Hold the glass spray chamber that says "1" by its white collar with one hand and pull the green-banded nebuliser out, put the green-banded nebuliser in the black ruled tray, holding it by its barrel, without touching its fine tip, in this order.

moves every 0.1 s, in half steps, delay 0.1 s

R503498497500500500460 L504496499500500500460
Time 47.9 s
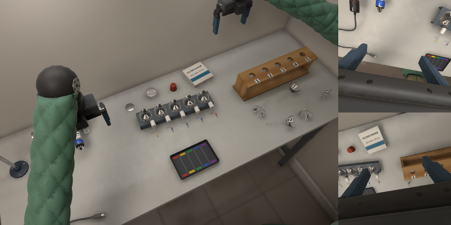C559 R552660444500600500590500543110e664657413 L437663339500600500590500543110e442661224

R499498490501500502460e490496498 L511498504500500500460
R495500475505500503460e499482498 L520500512497500500460
R490504454510502505460e516464497 L538504523496502498460
R480510430514502507460e520442493 L553508534493502498460e500490550
R473516413516502507469e519426489 L567512542493502498468e504476551
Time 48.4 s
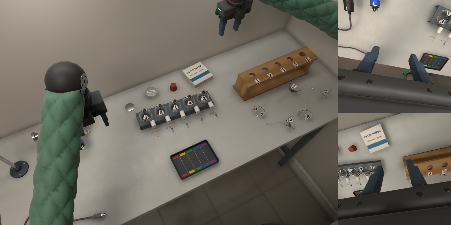C559 R550662437498600505591500542039e667653413 L442664342501600498591500542053e442661227

R471520407519502507500e508440488 L573516549492502496500e507458552
R470524405518502509500e491474492 L574518547492504496500e510446552
R467530402518502509500 L577522550492504496500e511454556
R469530408518502509500 L575524549492502496500e509478563
R465532406518502509500 L577528550492502496500e508494572
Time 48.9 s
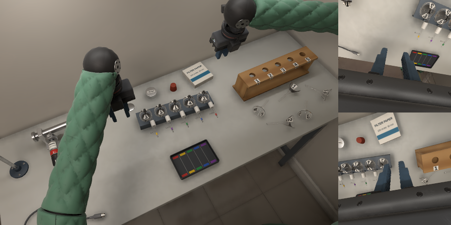C559 R542668413492597522592499540018e670640411 L460669355503599490592501540032e444650238

R465536409518502509500 L577530548492502496500e513484571
R466538411519502510500 L577532545493502495500e516476568
R466540413521502509500 L578532546493502495500e517484572
R464542418521504509500 L578534546492504496500e516498578
R459550417521502509500 L581542546490504495500e518508587
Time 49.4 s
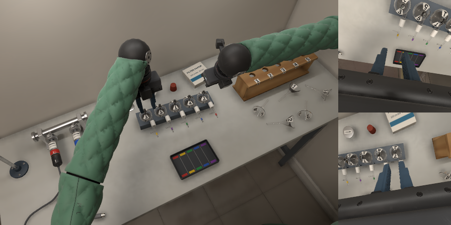C559 R532679391485591539593499538018e661639409 L480679368507598483593501538032e447645254

R457552421522502510500 L583546545490502495500e520512585
R456556427525502511500 L583550542489502496500e523514586
R455558438525504511500 L583550540489504496500e524518584
R457558450525504511500 L578550533490504495500e523522577
R463550469522502510500 L563544525490502495500e519522560
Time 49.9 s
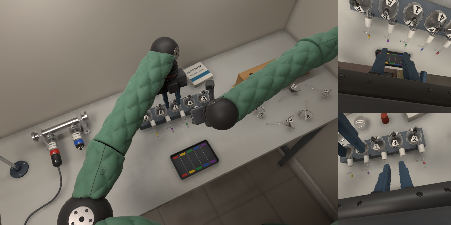C559 R520694372479579558594499535018e642639404 L500692379509596472594501535032e452646274

R472540479516502507500 L547534515492502496500
R481528490512502505500 L533522508496502498500
R490514495 L519510504
hold
hold
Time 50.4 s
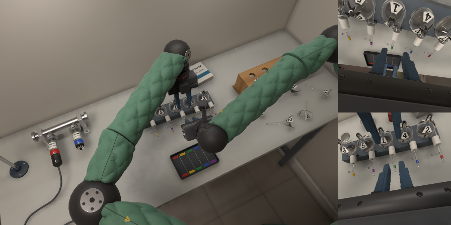C559 R514703369477571567594500533018e631642400 L509699383511594468594500534032e455649283

hold
hold
hold
R504494499 L503494497
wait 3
R501498502 L503498500
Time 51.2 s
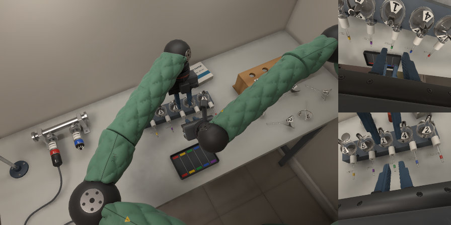C559 R514702369477571567594500533018e631642400 L509699382511594468594500534032e455649283

R496502511 L502508499
R490508522 L500518500
R486516530501500502500 L497530500
R483522533 L497540500
R486524530 L499544498e501522510
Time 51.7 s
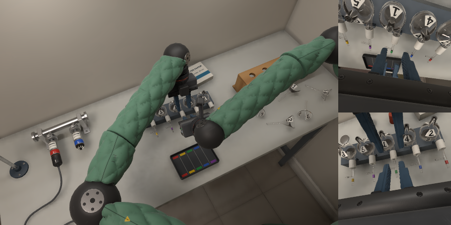C559 R512705374476571567594500533018e631644401 L508704383511594468594500534032e455651283

R491524521 L500540500499502498500
R496522511e494520502 L502532499
R500520506e493518501 L502528499
R500514503e497516503 L502518499
R501512502e496516501 L502514499
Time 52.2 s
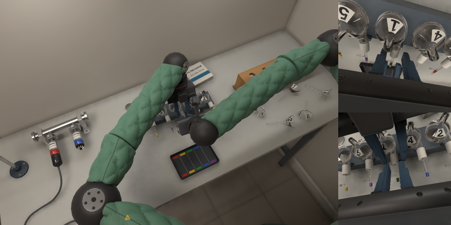C559 R509712378476570567594500533018e630648401 L508714383512594467595500533032e454655284

R503508500e496514501 L504508499
R503504497 L504504499
hold
L502498499
L502496499500500500480
hold
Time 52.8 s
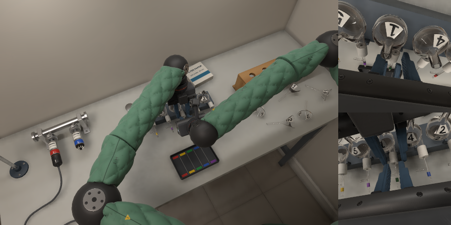C559 R509714378476570567594500533018e630649402 L508716383512594467595500533032e454656284

hold
hold
R503496500500500500482
hold
L503496500501500502494
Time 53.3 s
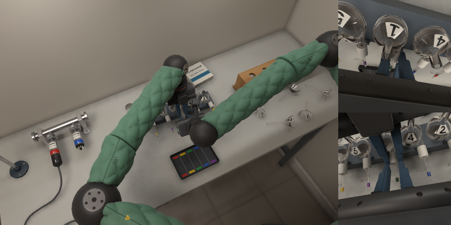C559 R509714378476570567594500533018e630649402 L508716383512594467595500533017e454656284

R502498499
hold
hold
R503498495
R504498492
R505498488
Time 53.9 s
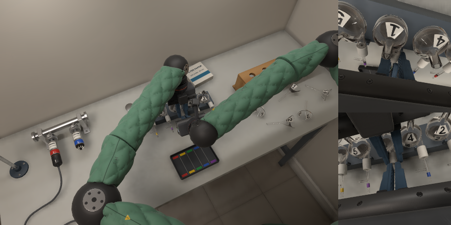C559 R509714379477570567594500533005e630649402 L508716383511594468595500533017e454656284

R507496484
R508496478 L503496500
R511496475
R509498474
R509498474
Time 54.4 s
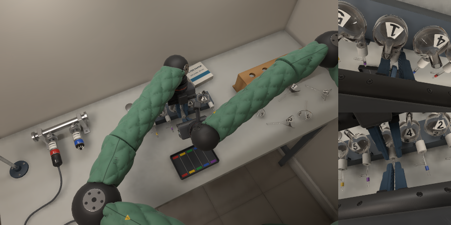C559 R510714376477570567594500533005e629649401 L508716383511594468595500533017e454656284

R511498475
R510496478
R510496484e496500498
R507498489
hold
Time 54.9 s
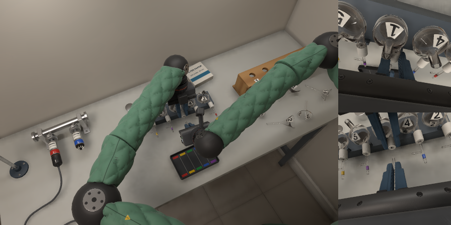C559 R512714369476570567594500533005e628649401 L508716383511594468594500533017e454656284

R503496497
hold
hold
R505496490 L502496499500500500515
R507496481
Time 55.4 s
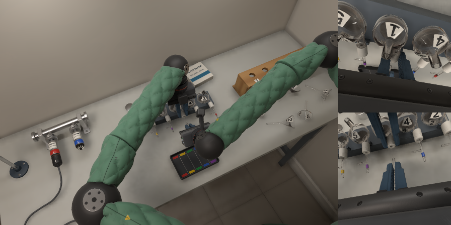C559 R513714369476571567594500533005e628648400 L508716383511594468594500533017e454656284

R510494468500498500500
R513494460500496500500
R515494453500494500500 L503490497
R516496447500494500500e488502495 L504480499
R516496445500494500500e482502491 L503460500
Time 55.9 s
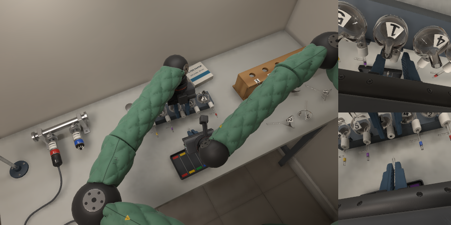C559 R515713361475570566593500536005e626648400 L508716383511594468594500533032e454656284

R514498446500494500500e484506493 L503444500
R513504447500494500500e482514494 L501428502
R513510450500494500500e482516494 L501420504
R510514460500494500500e486512496 L499422508
R510516468 L499430511
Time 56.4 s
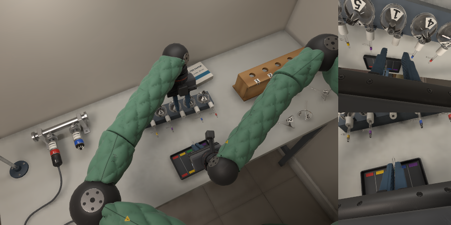C559 R518714348471570565592500540005e622648397 L508703383511594468594500533032e455650283

R507512481500498500500 L499450511e514478520
R505510488 L499466508e513476515
R503504495 L501480504e509484511
R503500497 Le504500507
hold
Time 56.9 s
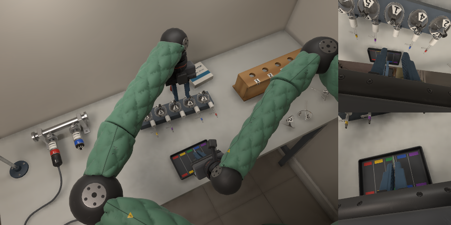C559 R519718342470570564590500543005e619650396 L507690386511594468594500533032e458643285

hold
R502502499
R503506497498500501500
R502510496
R502512499
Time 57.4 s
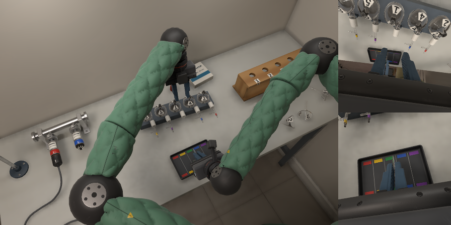C559 R519719342470571564590500543005e619651396 L507690386511594468594500533032e458643285

R502512499
R502508499
R503504497
R503502497
hold
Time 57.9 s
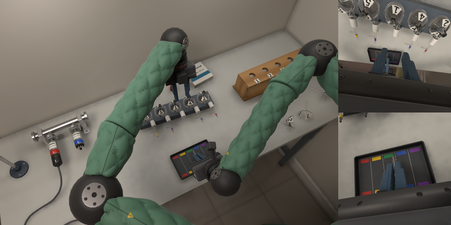C559 R519722342469571564590501543005e619653396 L507690386511594468594500533032e458643285

hold
hold
R503496500500500500511
hold
hold
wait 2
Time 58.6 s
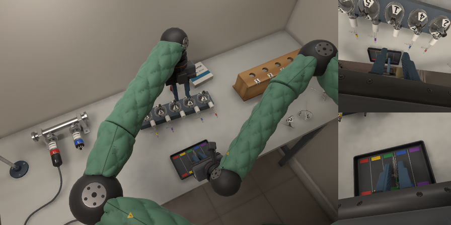C559 R519723342469571564590500543016e619653396 L507690386511594468594500533032e458643285

hold
R502494499
R502488499
R503476497
R505460496e504484499
R505442490e506470498
R508426485e507464496
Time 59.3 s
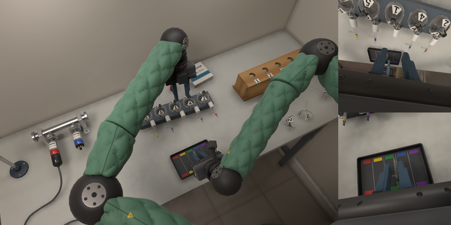C559 R520718342470571564590500543016e619651396 L507690386511594468594500533032e458643285

R510422478e506462495
R513426476e506434485
R513442476e503426479
R512456480e503450485
R507476486e502484496
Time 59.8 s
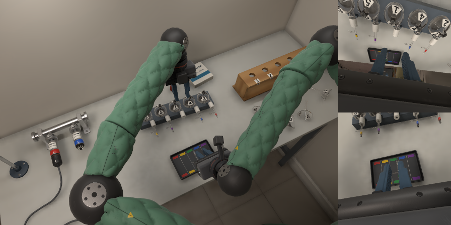C559 R522701337469571564590501543016e621635392 L507690386511594468594500533032e458643285

hold
hold
hold
R503496497 L503496497
hold
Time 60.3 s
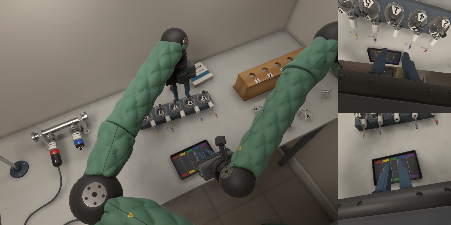C559 R522698335469571564590501543016e621632391 L507690386511594468594500533032e458643285

hold
R503496497
hold
hold
hold
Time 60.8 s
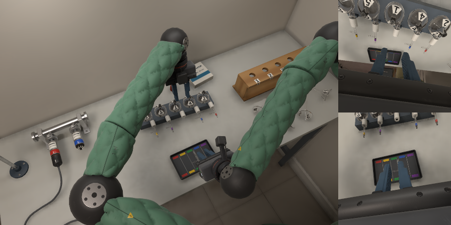C559 R522698335469571564590500543016e620632391 L507690386511594468594500533032e458643285

hold
hold
hold
hold
hold
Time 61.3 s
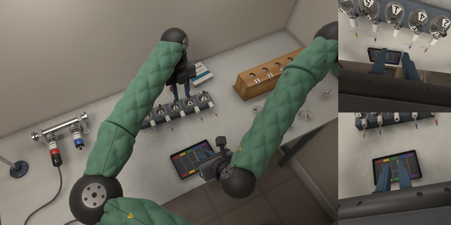C559 R522698335469571564590500543016e620632391 L507690386511594468594500533032e458643285

done
